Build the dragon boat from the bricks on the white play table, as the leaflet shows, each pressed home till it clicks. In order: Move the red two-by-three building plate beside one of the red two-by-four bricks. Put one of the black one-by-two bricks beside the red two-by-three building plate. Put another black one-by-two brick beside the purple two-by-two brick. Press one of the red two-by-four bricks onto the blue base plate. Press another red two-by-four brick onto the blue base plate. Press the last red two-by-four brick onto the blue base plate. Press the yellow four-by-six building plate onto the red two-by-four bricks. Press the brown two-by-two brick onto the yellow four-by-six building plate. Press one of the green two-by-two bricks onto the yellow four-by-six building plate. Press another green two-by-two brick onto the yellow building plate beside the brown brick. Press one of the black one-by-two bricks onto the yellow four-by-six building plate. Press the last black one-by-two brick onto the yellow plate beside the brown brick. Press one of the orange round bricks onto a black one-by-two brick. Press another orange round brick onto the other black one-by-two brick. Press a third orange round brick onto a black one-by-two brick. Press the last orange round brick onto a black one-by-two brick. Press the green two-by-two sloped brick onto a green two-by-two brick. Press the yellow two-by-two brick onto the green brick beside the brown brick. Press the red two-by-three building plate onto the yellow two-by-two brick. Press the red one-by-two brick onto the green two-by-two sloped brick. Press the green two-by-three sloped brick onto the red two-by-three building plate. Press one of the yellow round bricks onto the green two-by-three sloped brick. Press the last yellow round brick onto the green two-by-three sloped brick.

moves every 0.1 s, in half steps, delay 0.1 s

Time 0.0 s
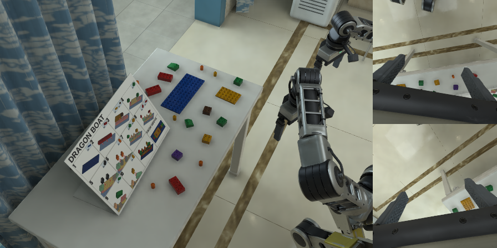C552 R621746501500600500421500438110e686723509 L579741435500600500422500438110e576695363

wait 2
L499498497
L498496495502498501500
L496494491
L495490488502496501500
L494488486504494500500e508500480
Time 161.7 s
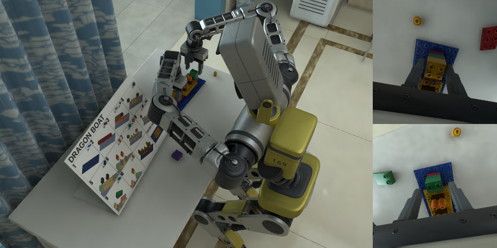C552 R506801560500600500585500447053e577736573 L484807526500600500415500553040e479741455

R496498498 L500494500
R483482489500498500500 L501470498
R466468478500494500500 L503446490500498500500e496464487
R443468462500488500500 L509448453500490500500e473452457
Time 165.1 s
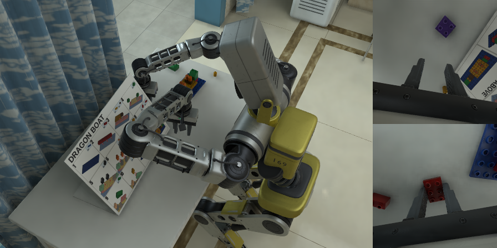C552 R454818526500600500598500480031e523748542 L494800476500600500402500521040e462725414

R512462499498504499500
R530442498499510502500
R554432496499518502500
R573432498500524500500
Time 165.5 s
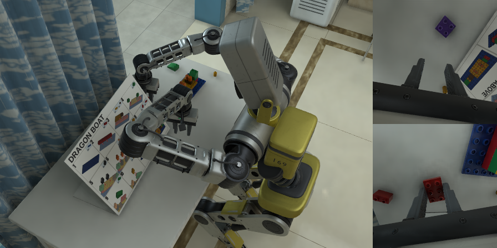C552 R458809525499600500597501474031e528740548 L494800475500600500402500521040e462725414

R585434497499528497500e563442548
R588446496499530497500
R583466496498530499500
R564496497498522499500
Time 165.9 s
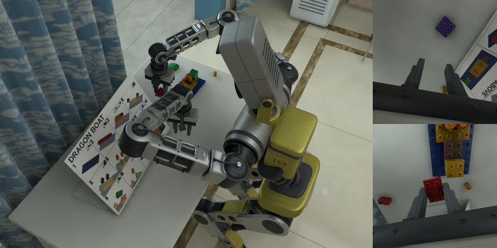C552 R476796525498600500589502455031e542730558 L494800475500600500402500521040e462725414

R537522499499512497500
R514530498499506497500
hold
hold
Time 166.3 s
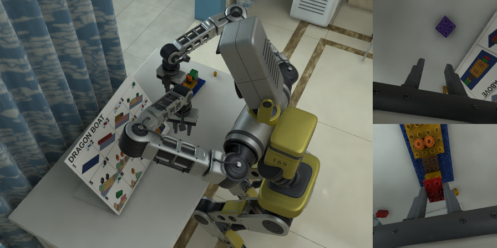C552 R483799524499600500585500447031e545731560 L494800475500600500402500521040e462725414

R500500500
hold
R502504501
R502508501501500498500
R502508501
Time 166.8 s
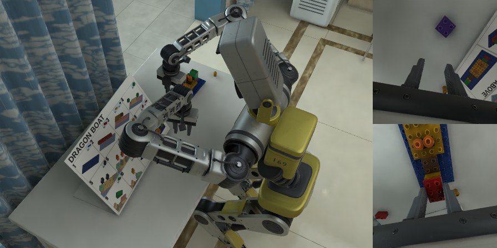C552 R483800525499600500585500447031e545731561 L494800475500600500402500521040e462725414

hold
R500502500
R498502499
hold
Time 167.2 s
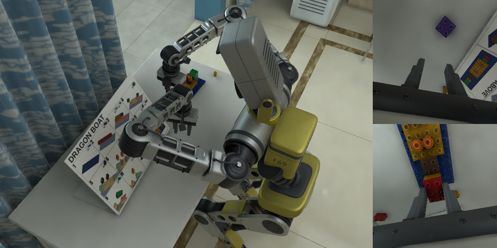C552 R483801525500600500585500447031e544732560 L494800475500600500402500521040e462725414

R501502498
R503506499
R502516501
R502516501500500500500
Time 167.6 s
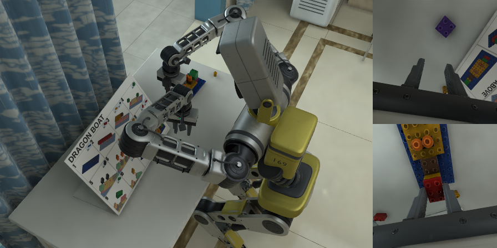C552 R483802524500600500585500447031e544732560 L494800475500600500402500521040e462725414

R500506500
R500500500
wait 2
R500500500500500500522
hold
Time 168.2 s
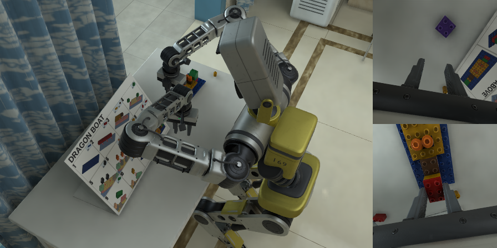C552 R483802524500600500585500447031e544732560 L494800475500600500402500521040e462725414

hold
hold
R497488501500496500500
R492466503498488504500
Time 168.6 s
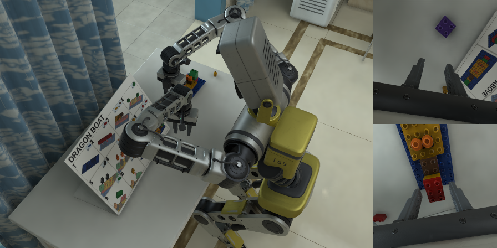C552 R483802524500600500585500447053e544732560 L494800476500600500402500521040e462725414

R481460502496472507500
R469472504493456510500
R460486504491444513500
R454494506491436518500
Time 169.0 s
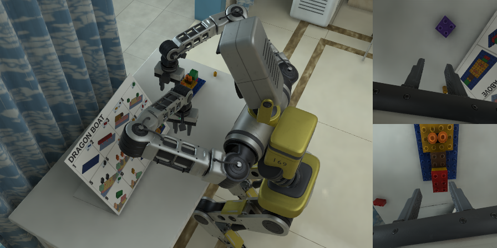C552 R478795525494600495595504470053e545732561 L494800475500600500402500521040e462725414

R452498506493432521500
R452502506497430523500
R450504506498430526500
R451504504500430527500
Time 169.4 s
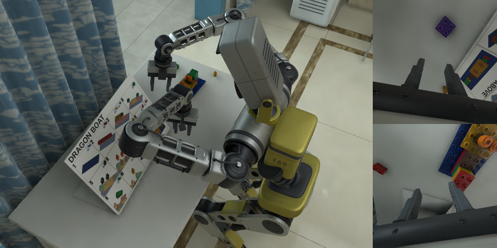C552 R468795526484598485596519520053e543738561 L494800476500600500402500521040e462725414

R453506505500430530500
R452508506502432530500
R452508506506434532500
R450508506507434535500
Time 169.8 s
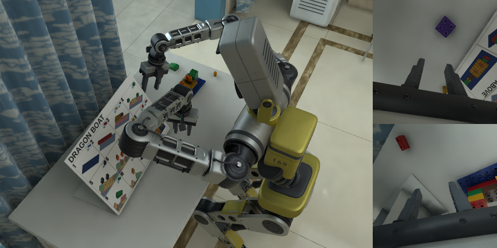C552 R457796527474593474568537564053e541745561 L494800476500600500402500521040e462725414

R450510506507436538500
R452512506511438540500
R452510506513438540500
R452510506515438541500
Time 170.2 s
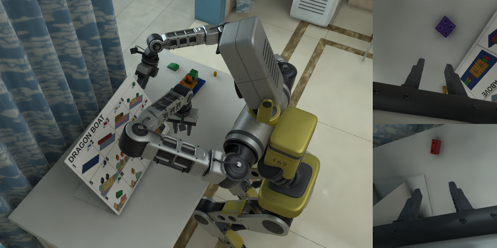C552 R446798529463586465519544588053e537753558 L494800476500600500402500521040e462725414

R452512506516442542500
R453514505518444543500
R456514506518448543500
R459514506517454541500
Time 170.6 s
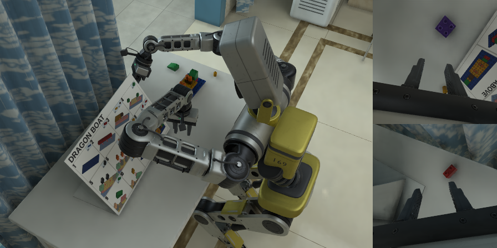C552 R437801530455579457473533590053e534758555 L494800476500600500402500521040e462725414

R463514506516460538500
R469514504516466533500
R476518503513474527500
R481524502510480521500
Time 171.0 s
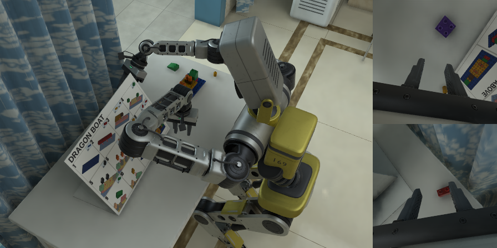C552 R429804531448571451440510579053e529763549 L494800476500600500402500521040e462725414

R487520502507488513500
hold
hold
R500500500
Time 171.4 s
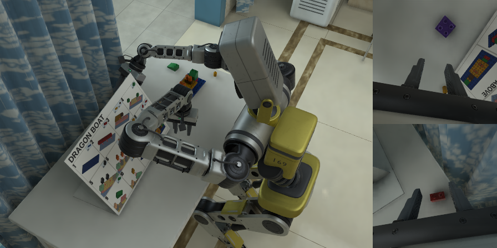C552 R426807531446568450432500573053e527765545 L494800476500600500402500521040e462725414

hold
R500510500
R498528499499498502500
R498536499
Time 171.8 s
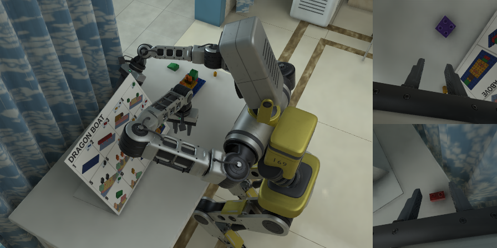C552 R426810531446567449431500573053e526767544 L494800476500600500402500521040e462725414

R500532500
R500522500
R500514500
R500506500
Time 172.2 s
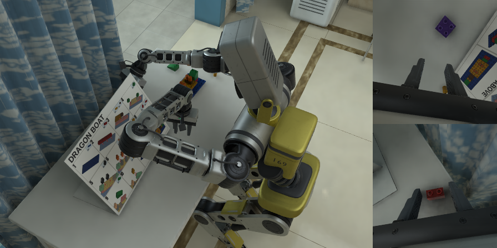C552 R426815531446567449431500572053e525769542 L494800475500600500402500521040e462725414

hold
hold
R500500500498500499460
R500500500498500499460
R500500500500500500460
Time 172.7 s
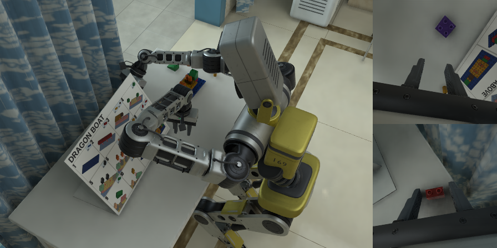C552 R426816531446567449431500572038e525769541 L494800476500600500402500521040e462725414

R500500500500500500469
hold
hold
R504488502
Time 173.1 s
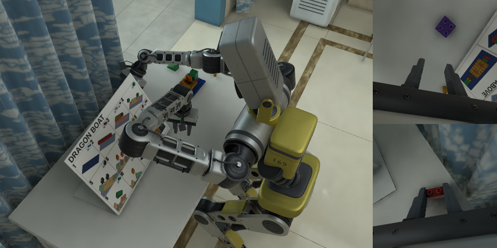C552 R426816531447567449431501572031e525769541 L494800475500600500402500521040e462725414

R515468506502498501500
R539456516502496501500
R569458524500494500500
R587464532498492499500
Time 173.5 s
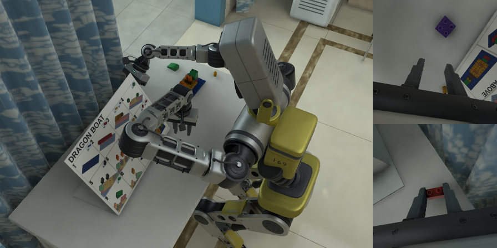C552 R434808534447567448430499571031e535768553 L494800475500600500402500521040e462725414

R599466535499490497500
R605466536499490497500e593484564
R607468537500488500500e596482554
R607470537500488500500
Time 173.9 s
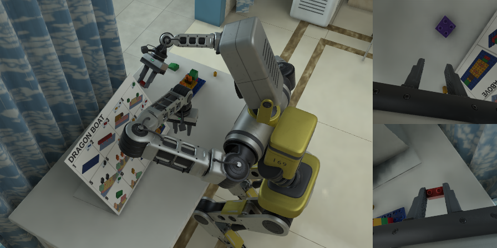C552 R456800542451568445425499566031e555765568 L494800476500600500402500521040e462725414

R607472537498490499500
R607474537498490499500
R609478538498488499500
R608480540498488499500
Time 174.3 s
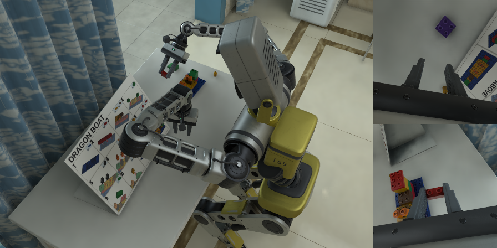C552 R479795550455568441420500560031e576762574 L494800475500600500402500521040e462725414

R606484539498490499500
R597492535498490499500
R584502530500490500500
R564516524
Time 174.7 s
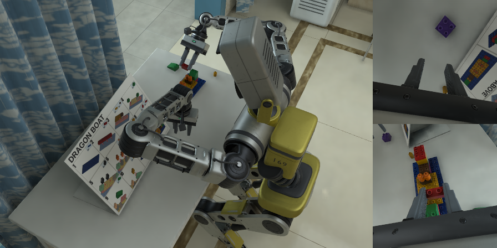C552 R498793557459567438417500556031e589760575 L494800475500600500402500521040e462725414

R539528516498496499500
R519526507
hold
hold
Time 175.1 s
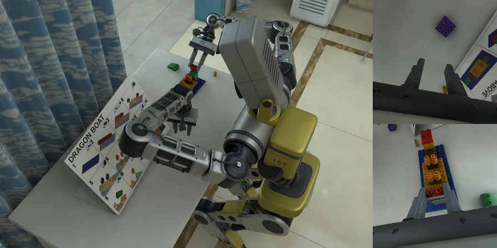C552 R506797560461567437415501553031e596760574 L494800476500600500402500521040e462725414

R500500500
hold
R500504500
R500506500
R498508499502498501500
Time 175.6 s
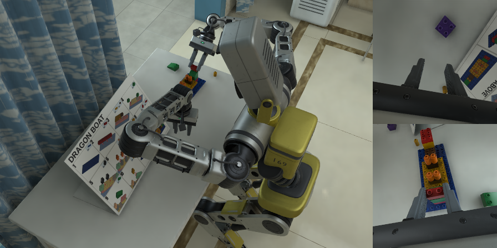C552 R506798560461567437415500553031e596760574 L494800475500600500402500521040e462725414

hold
R500502500500500500500
R502502501
hold
R499502502
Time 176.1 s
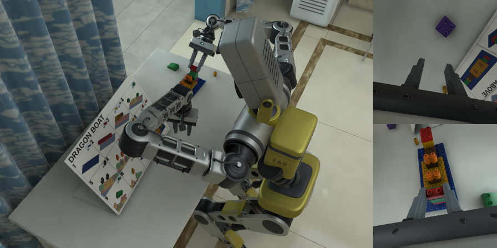C552 R506799560461567437415500553031e596760574 L494800475500600500402500521040e462725414

R499504502
R498512499
R499512497
R499504497
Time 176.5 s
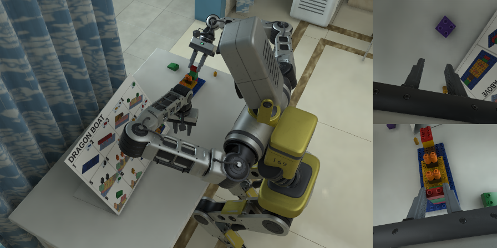C552 R506800560461567437415500553031e596760574 L494800475500600500402500521040e462725414

R501500498
hold
R500500500 L500500500
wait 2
R500500500500500500523
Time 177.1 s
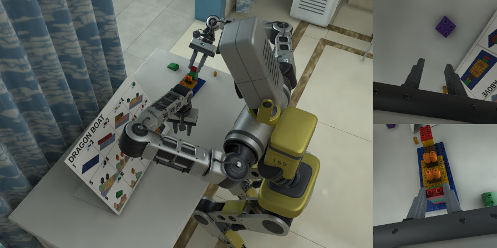C552 R506800560461567437415500553031e596760574 L494800475500600500402500521040e462725414

hold
hold
hold
R500484500
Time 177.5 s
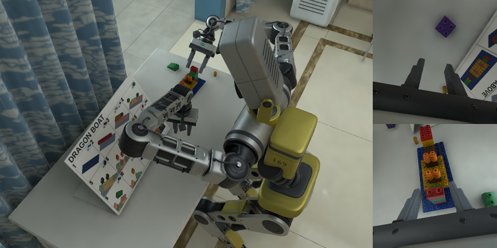C552 R506800560461567437415500553054e596760574 L494800475500600500402500521040e462725414

R497458501501502498500
R492454507501512485500
R482474518501526467500
R471496526503538454500
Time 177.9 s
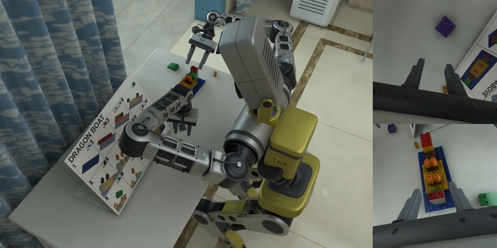C552 R504792561462571440419506559054e593758574 L494800475500600500402500521040e462725414

R466508530505548451500
R467514533508554450500e449482503
R467516533509556453500
R467516533510558455500
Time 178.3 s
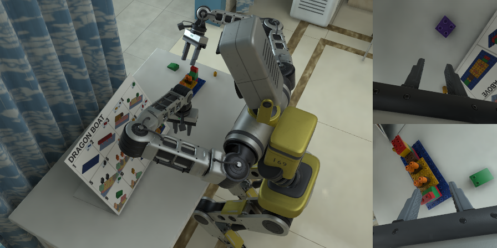C552 R497794568472585456452527583054e581755575 L494801476500600500402500521040e462725414

R467520533513560457500
R467522533516562461500
R468522531518564466500
R470522532517562471500
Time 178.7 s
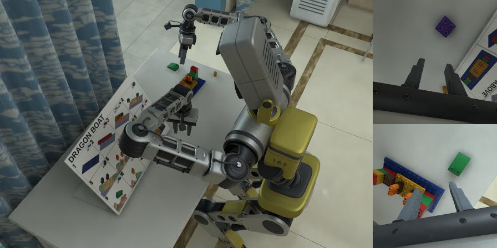C552 R490799575485596475503526597054e567753573 L494800476500600500402500521040e462725414

R472522528517556475500
R475522526519550481500
R479524523517546484500
R484526519515538488500
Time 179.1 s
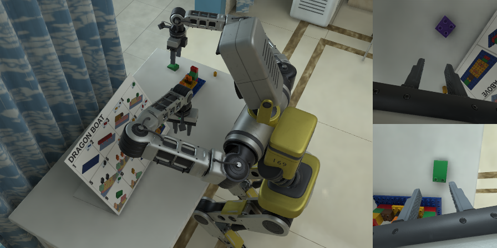C552 R485803581495600492545509589054e557752570 L494800475500600500402500521040e462725414

R486532513511526492500
R492528507506514497500
R498514504503506499500
hold
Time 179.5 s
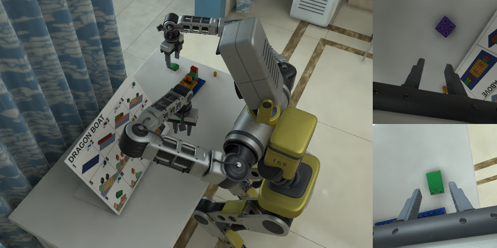C552 R482809583500600500560500580054e553753568 L494801476500600500402500521040e462725414

hold
hold
R500518500
R500534500
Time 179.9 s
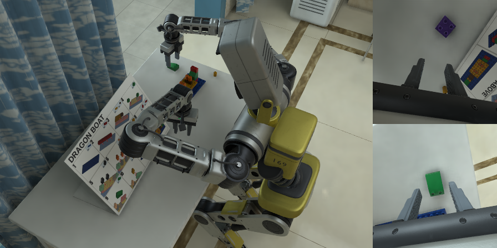C552 R482810583499600500560500580054e553753568 L494800475500600500402500521040e462725414

R500536500
R501528498
R500518500
R500510500501500498500
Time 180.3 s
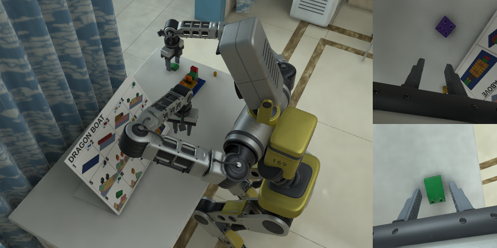C552 R482817583500600500560501580054e553756568 L494800475500600500402500521040e462725414

hold
hold
hold
hold
R500500500500500500460
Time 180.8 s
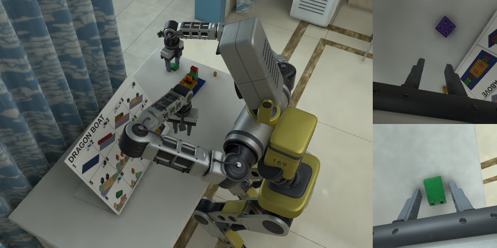C552 R482817583500600500560500580054e552757568 L494800476500600500402500521040e462725414

R500500500500500500460
R500500500500500500467
hold
R500496500
R501470498
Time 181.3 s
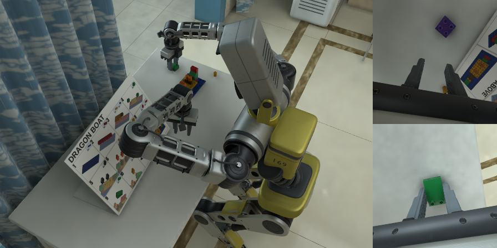C552 R482817583500600500560500580031e552757568 L494800476500600500402500521040e462725414

R499442493500494500500
R501432464500470500500
R501438433500446500500
R501450415500432500500
